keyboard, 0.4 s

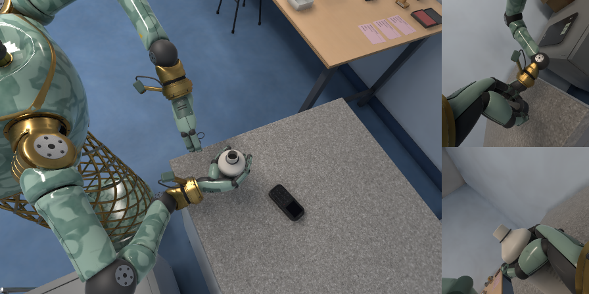R 85 544 264, 46 -20 87, 88 -6 -47, 32, tips 12 14 103, 18 67 106, 4 51 105. L -17 548 295, 27 95 -12, -30 20 93, 22, tips 13 -21 104, 20 -55 106, 6 -56 105. Camera 1535, 8 88 46, 100 -9 0

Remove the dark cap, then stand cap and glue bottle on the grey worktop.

R> d30 f12 s63 q3 j3 x15 thumb 1 5 -5 index 0 -6 -3 middle 0 -7 -2 L> d9 f71 s24 k2 j1 x15
